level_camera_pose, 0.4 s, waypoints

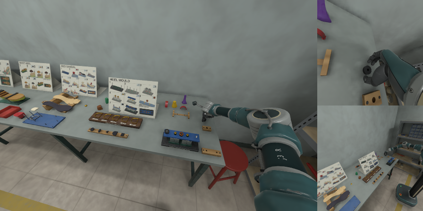R 369 641 572, 0 100 1, 66 -1 75, 45, tips 15 17 124, 24 77 126, 6 77 125, -10 40 66, -21 39 60. Base. Camera 666, 0 66 75, 100 0 0
R592660393500600501566499575045t500500500i500500500m500500500r500500500l500500500 B500500500

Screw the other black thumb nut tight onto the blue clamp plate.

R592662393500600501566499575045m500500501
